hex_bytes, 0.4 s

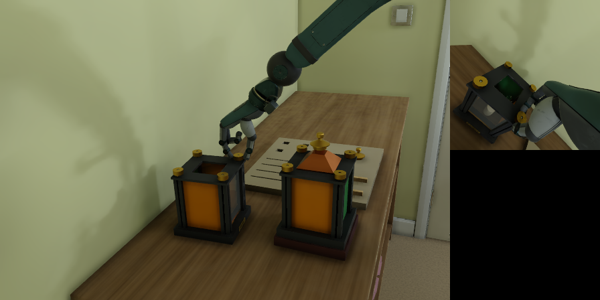R 7 400 932, 0 100 -1, -94 0 35, 15, tips 15 25 124, 16 66 125, 7 44 69. Base. Camera 1353, -2 38 92, 100 6 0

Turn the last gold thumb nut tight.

800800800800800800FFF7B48A57FC8577677F3800800800800800800
